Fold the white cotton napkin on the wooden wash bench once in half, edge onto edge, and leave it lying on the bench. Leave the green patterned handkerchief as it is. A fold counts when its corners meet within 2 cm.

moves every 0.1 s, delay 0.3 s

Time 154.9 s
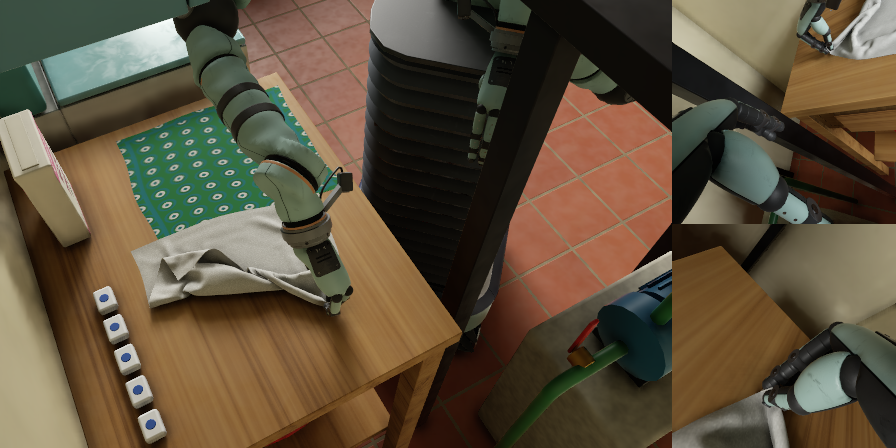C555 R503690347500600499543500410000t511532605i519541605m503541607e458636432 L556658397500600500528500596081t513510603i518411604m503411605e616664432

R517496502500500499500
R518500503
R518503503
R514504503
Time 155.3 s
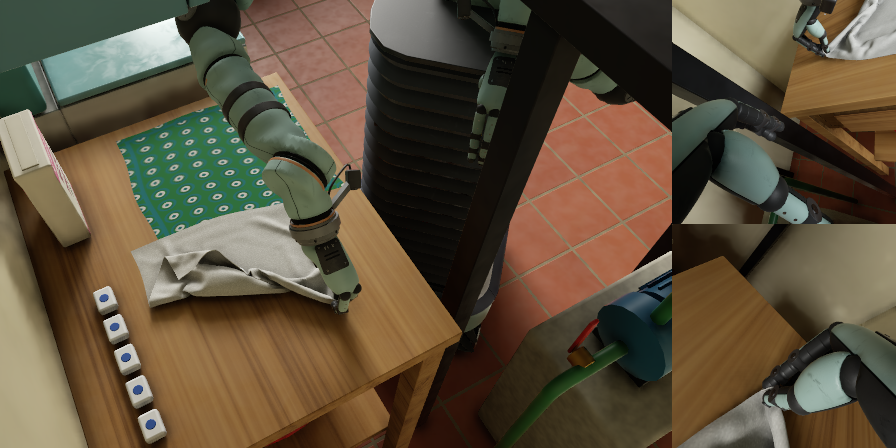C555 R507688347500600499543500410000t511532605i519541605m503541607e460636431 L556658397500600500528500596081t513510603i518411604m503411605e616664432

R509503503
R505501502
hold
hold
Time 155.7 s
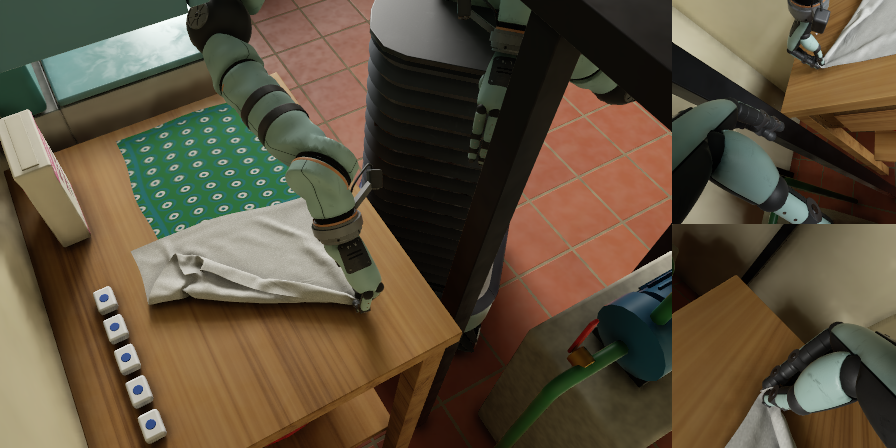C555 R514690348500600500543499410000t511532605i519541605m503541607e464639430 L556658397500600500528500596081t513510603i518411604m503411605e616664432

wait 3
R500498501t502516494i498491496m501494496
R500497501t502508497i499498499m501500498
R500496501t501496499i500509501m500512500
R500495501t501490499i499514500m501514500
R500491501t501488499i499516499m500515499
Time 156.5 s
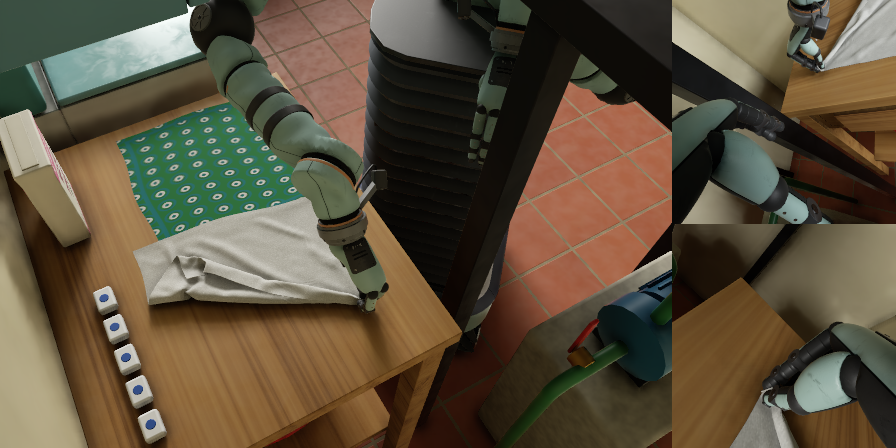C555 R515690348501600499543499410000t511533605i519541605m503541606e464639430 L556658397500600500528500596081t513510603i518411604m503411605e616664432

R497485501t501491500i499511500m500508499
R490480502t500496500i499505500
R483478504501500500500
R472479506i500499500
